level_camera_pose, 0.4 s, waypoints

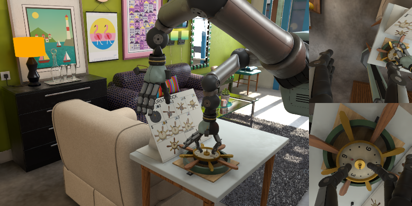R 243 568 1133, -2 100 1, -98 -2 22, 38, tips 0 -31 146, 23 103 129, 0 24 147, -23 102 130. L 10 290 932, 0 100 0, 56 0 83, 126, tips 0 76 145, 23 -74 147, 0 -74 147, -23 -74 147. Base. Camera 640, 0 29 96, 100 -1 0
R561642533498600501402498522038t500500500i500500500m500500500r500500500 L503572483500600500556500583126t500500500i500500500m500500500r500500500 B500500500

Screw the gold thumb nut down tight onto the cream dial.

R561642533498600500402498522033t500505499
